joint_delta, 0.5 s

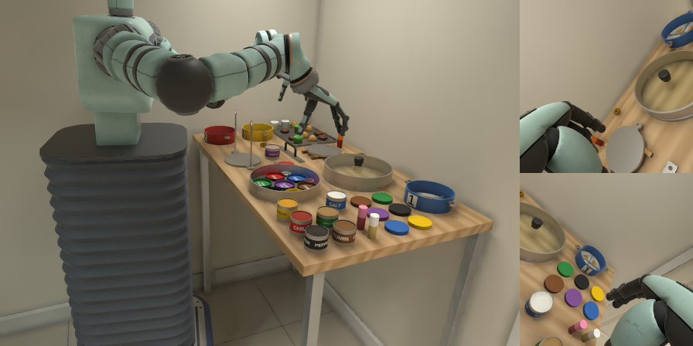R joints 44 80 -33 119 86 -85 75, 475 -315 247, 0 0 -100, 100 0 0, 81, tips 13 -10 103, 18 89 104, 3 90 105. L joints 47 14 -14 105 63 -137 80, 530 122 232, 0 0 -100, -100 1 0, 56, tips 13 8 104, 13 -85 105, 5 -36 63. Torso joints 325. Base. Camera 160 -1158 503, 18 91 -38, 98 -19 3

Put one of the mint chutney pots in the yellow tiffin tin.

R499500500500500501499500 L428614526413479807204481t500487500i500512500m500500500 B500500500
